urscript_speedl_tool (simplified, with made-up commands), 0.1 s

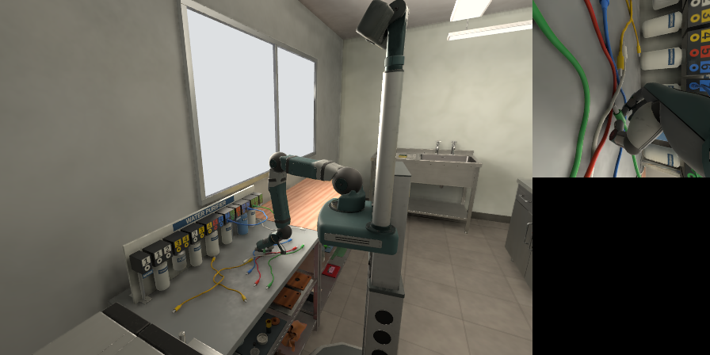R -38 759 1278, 2 80 60, -100 0 4, 2, tips 18 35 105, 19 59 107, 6 43 70. Base. Camera 768, -1 25 97, 100 4 0

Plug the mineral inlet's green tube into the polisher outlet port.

speedl(in_tool([0.012, 0.005, -0.006, 0.18, 0.44, 0.32]), a=5)
rq_move(255)
set_thumb([0.000, -0.010, 0.012])
set_index([0.000, 0.010, 0.012])
set_middle([0.000, 0.000, 0.000])
set_base([0.000, 0.000, 0.00])
